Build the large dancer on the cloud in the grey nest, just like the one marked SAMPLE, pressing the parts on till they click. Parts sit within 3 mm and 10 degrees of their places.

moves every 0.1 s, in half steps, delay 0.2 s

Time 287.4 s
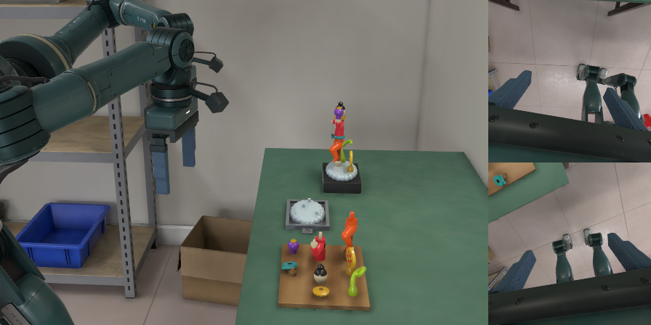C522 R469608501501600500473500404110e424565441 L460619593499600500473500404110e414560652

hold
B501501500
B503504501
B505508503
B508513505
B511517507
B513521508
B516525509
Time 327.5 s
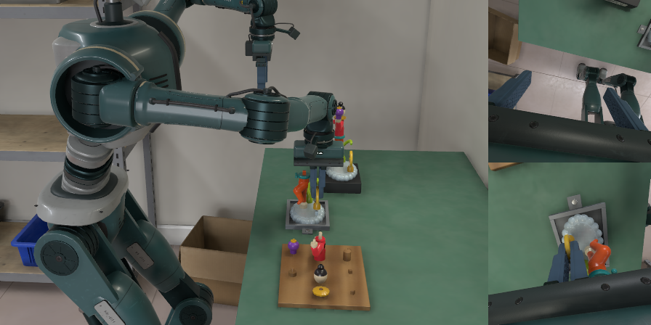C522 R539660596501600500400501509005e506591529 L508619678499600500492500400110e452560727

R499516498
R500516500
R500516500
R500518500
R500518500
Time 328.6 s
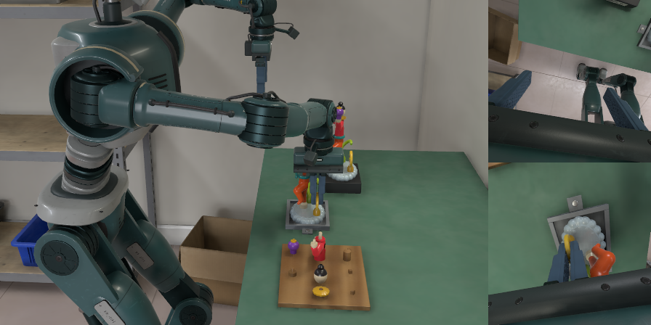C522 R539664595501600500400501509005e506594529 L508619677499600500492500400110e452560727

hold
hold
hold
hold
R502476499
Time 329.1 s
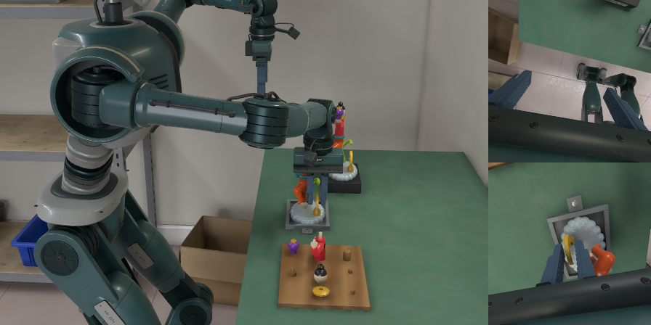C522 R539664595501600500400501509018e506594529 L508619678499600500492500400110e452560727

R501452494
R499446465500504500500
R494460431500508500522
R493476407500512500500e478476417 Le499500498
R493488400500512500500e474478415
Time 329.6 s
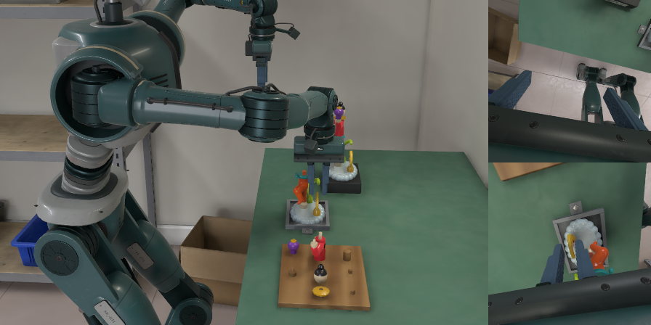C522 R539657592501600500400501509018e505590525 L508619678499600500492500400110e452560727

R494496397498512501500e463490417
R493498396499512503500e462496418
R493504396499512503500
R493508403500512500500
R494512423
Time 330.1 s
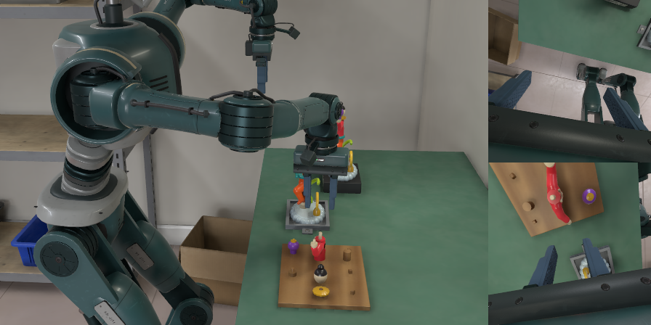C522 R537653564501600500402501521040e497586503 L508619677499600500492500400110e451560727

R496516446498504501500
R497512473
R499506491
hold
hold
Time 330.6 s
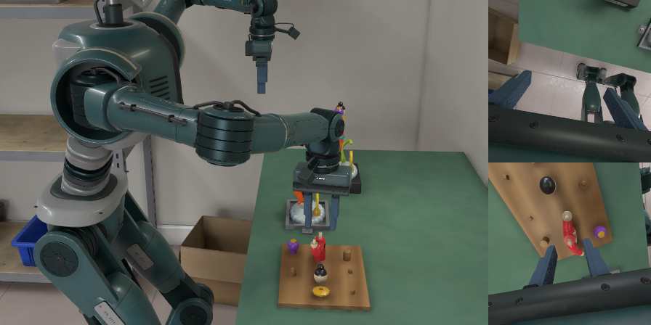C522 R536656549501600500403501526040e489586491 L508619677499600500492500400110e452560727

R501526502
R503554501
R500568500
R500564500
R500550500
R500534500
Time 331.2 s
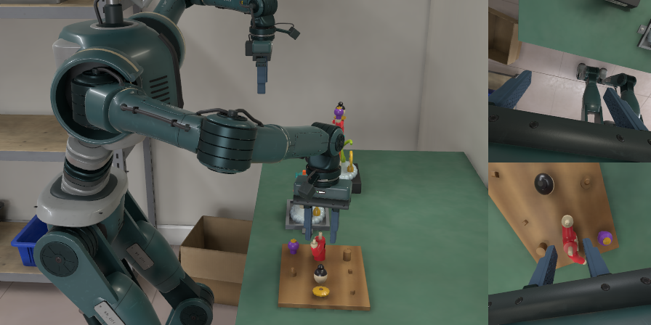C522 R536665549501600500403501526040e490591492 L508619677499600500492500400110e452560726

R500516500
hold
hold
R500500500500500500460
hold
hold
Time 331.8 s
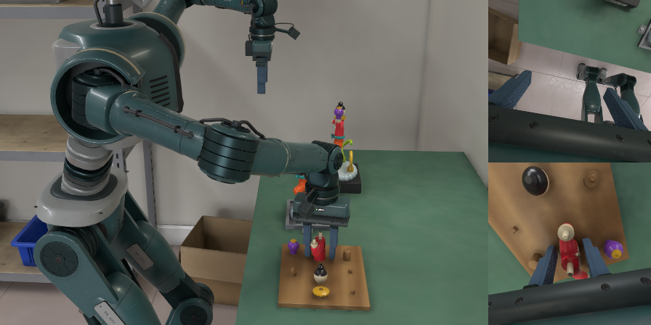C522 R536673549501600500403501526040e490595493 L508619678499600500492500400110e452560726

hold
hold
hold
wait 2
R500484500
R500464504
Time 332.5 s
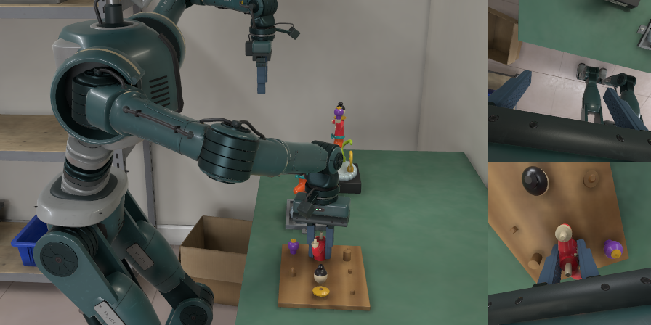C522 R536673549501600500403501526023e490595493 L508619678499600500492500400110e452560726

R499446524500498500500
R498440546500496500500e517470520
R496440571500494500500e528470537
R495444589500490500500e537474555
R493450597500490500500e540476562
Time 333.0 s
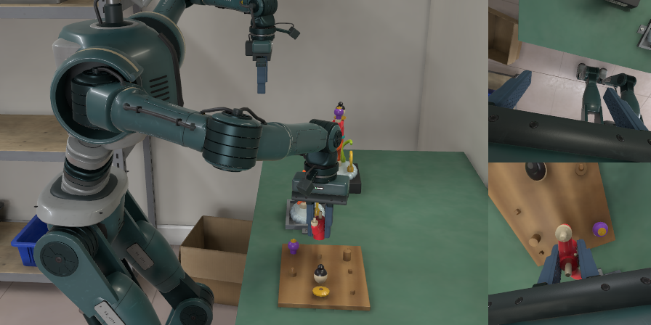C522 R536663554501600500403501525023e492590495 L508619677499600500492500400110e452560726

R494452599500490500500
R492454600500492500500
R493456601500492500500
R493460601500490500500
R492464600500488500500
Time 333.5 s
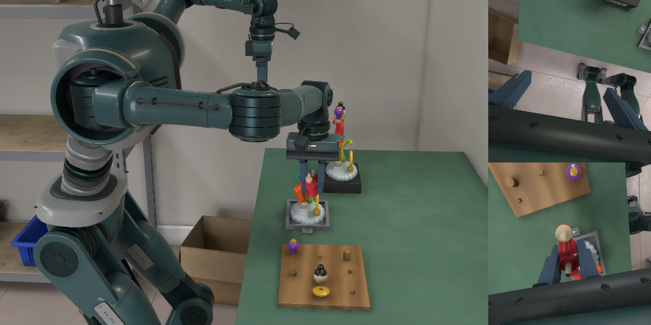C522 R534649581501600499401501516023e501584511 L508619677499600500492500400110e452560726

R494472587
R496484571500494500500
R498502542
R498516515
R500516500
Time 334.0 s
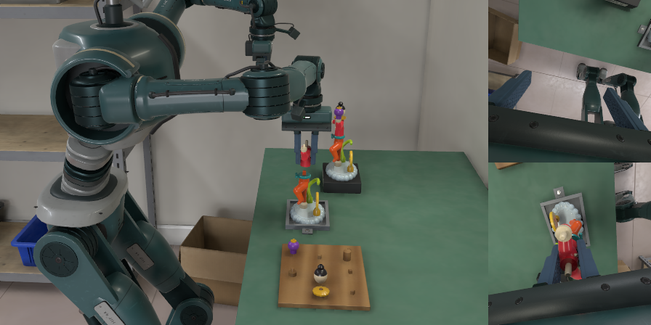C522 R532642603501600499400501509023e506581532 L508619678499600500492500400110e452560726

hold
R500500500
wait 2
R500504500
R500510500
R499516498
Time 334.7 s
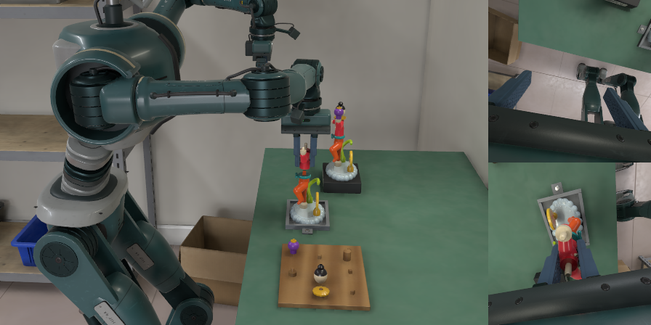C522 R532644604501600499400501509023e507582534 L508619678499600500492500400110e452560726

R499518498
R500518500
R500518500
R500518500
R499522498
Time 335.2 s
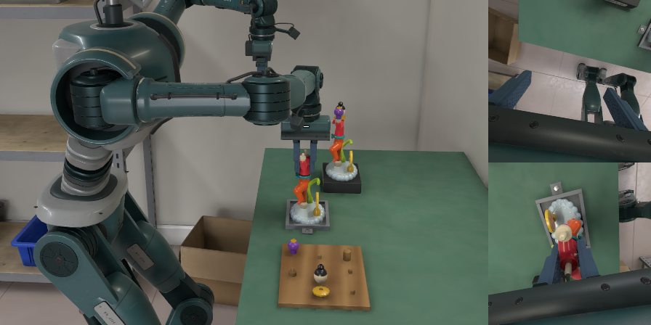C522 R532648604501600499400501509023e507584534 L508619677499600500492500400110e452560726

R500522500
hold
R500522500
hold
R500520500
R500512500
R500502500499500503513
R500500500
